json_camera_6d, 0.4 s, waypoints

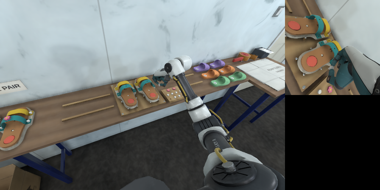R 105 -66 762, 3 63 78, -79 -46 40, 3, tips 17 30 106, 19 54 107, 6 44 68, -10 41 60, -22 40 54. Base. Head -30 40. Camera 583, 4 -71 -71
{"arm": {"position": [0.105, -0.066, 0.762], "rotation": [-0.610, 0.631, -0.480, -0.792, -0.459, 0.403], "gripper": 0.003, "thumb": [0.017, 0.030, 0.106], "index": [0.019, 0.054, 0.107], "middle": [0.006, 0.044, 0.068], "ring": [-0.010, 0.041, 0.060], "little": [-0.022, 0.040, 0.054]}, "base": [0.000, 0.000, 0.000], "head": [-0.518, 0.698]}

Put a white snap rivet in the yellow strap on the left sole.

{"arm": {"position": [0.014, -0.102, 0.775], "rotation": [-0.817, 0.474, -0.328, -0.572, -0.598, 0.562], "gripper": 0.000, "thumb": [0.017, 0.032, 0.105], "index": [0.020, 0.050, 0.105], "middle": [0.006, 0.044, 0.067], "ring": [-0.010, 0.041, 0.059], "little": [-0.021, 0.041, 0.053]}, "base": [0.000, 0.000, 0.000], "head": [-0.515, 0.699]}
